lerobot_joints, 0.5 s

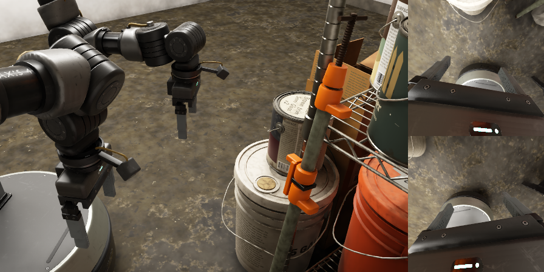R joints 63 29 -95 104 -77 -27 163, 414 -194 587, 0 0 -100, 0 -100 0, 110. L joints 15 -4 -11 88 -1 -104 13, 501 165 563, 0 0 -100, 0 -100 0, 110. Torso joints 597. Camera 678 -615 1085, -14 80 -58, 98 17 0
{"right_j1.pos": 63.0, "right_j2.pos": 29.5, "right_j3.pos": -94.9, "right_j4.pos": 104.2, "right_j5.pos": -77.5, "right_j6.pos": -27.1, "right_j7.pos": 162.7, "right_grip.pos": 100, "left_j1.pos": 15.5, "left_j2.pos": -3.5, "left_j3.pos": -11.5, "left_j4.pos": 88.2, "left_j5.pos": -1.3, "left_j6.pos": -104.0, "left_j7.pos": 13.3, "left_grip.pos": 100, "t1.pos": 597.0}

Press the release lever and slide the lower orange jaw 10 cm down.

{"right_j1.pos": 63.3, "right_j2.pos": 29.6, "right_j3.pos": -94.6, "right_j4.pos": 104.7, "right_j5.pos": -78.0, "right_j6.pos": -26.9, "right_j7.pos": 163.2, "right_grip.pos": 100, "left_j1.pos": 15.5, "left_j2.pos": -3.6, "left_j3.pos": -11.5, "left_j4.pos": 88.7, "left_j5.pos": -1.2, "left_j6.pos": -104.6, "left_j7.pos": 13.2, "left_grip.pos": 100, "t1.pos": 543.2}
